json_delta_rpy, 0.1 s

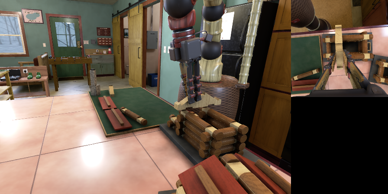R 591 231 169, -22 9 -97, 38 93 0, 23. Camera 1075 524 331, -66 -69 -30, -73 68 1

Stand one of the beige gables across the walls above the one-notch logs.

{"arm": {"position": {"x": -0.1, "y": -0.6, "z": 0.0}, "grip": 0.00}}
